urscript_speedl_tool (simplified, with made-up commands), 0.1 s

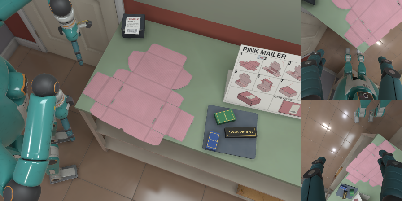R -310 909 379, 0 100 -1, -25 1 97, 126, tips 0 -75 146, 12 74 147, -12 74 147. L -321 932 706, 0 100 0, 25 0 -97, 126, tips 0 75 145, 12 -74 147, -12 -74 147. Base. Camera 1232, -2 90 44, 100 2 0

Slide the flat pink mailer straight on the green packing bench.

right: speedl(in_tool([0.000, 0.000, 0.000, 0.00, 0.00, 0.00]), a=5)
right: rq_move(0)
right: set_thumb([0.000, 0.000, 0.000])
right: set_index([0.000, 0.000, 0.000])
right: set_middle([0.000, 0.000, 0.000])
left: speedl(in_tool([0.000, 0.000, 0.000, 0.00, 0.00, 0.00]), a=5)
left: rq_move(0)
left: set_thumb([0.000, 0.000, 0.000])
left: set_index([0.000, 0.000, 0.000])
left: set_middle([0.000, 0.000, 0.000])
set_base([0.008, -0.173, 0.26])
